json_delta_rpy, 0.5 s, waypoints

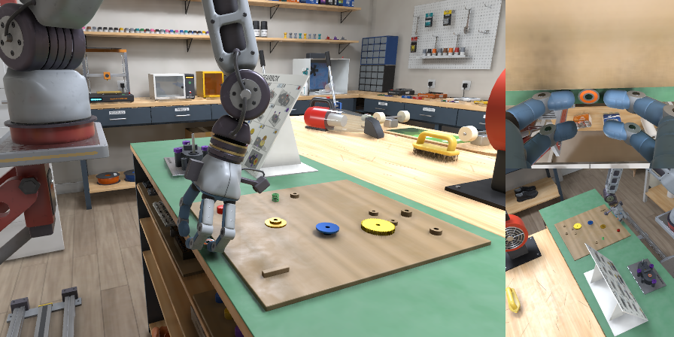R 427 -359 8, -34 1 -94, -1 -100 -1, 28, tips 19 -22 130, 18 22 131, -18 22 131, -18 -22 130. Base. Camera 287 -894 289, 40 88 -27, 91 -41 0

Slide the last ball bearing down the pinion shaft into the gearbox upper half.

{"arm": {"position": {"x": -0.1, "y": 0.2, "z": 0.2}, "grip": 0.06, "thumb": {"thumb_x": 0.0, "thumb_y": 8.4, "thumb_z": -0.5}, "index": {"index_x": 0.0, "index_y": -9.3, "index_z": -1.1}, "middle": {"middle_x": 0.0, "middle_y": -10.0, "middle_z": 0.0}, "ring": {"ring_x": 0.0, "ring_y": 8.9, "ring_z": -0.5}}, "base": {"forward": 0.0, "left": -0.1, "turn_left": 0.0}}
